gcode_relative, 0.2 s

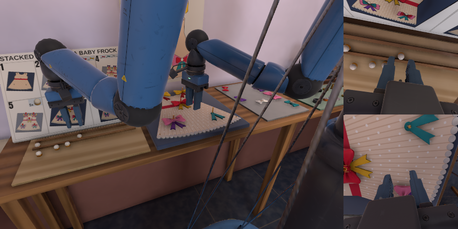R 368 14 69, 0 1 -100, -98 -20 0, 33. L 423 430 61, 0 -1 -100, -4 -100 1, 24. Base. Camera -182 334 389, 80 -33 -50, -39 -92 -1

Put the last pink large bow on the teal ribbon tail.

T1 G91 G1 X4.0 Y-45.3 Z0.3 A0.2 B-0.1 C7.1 S37.3
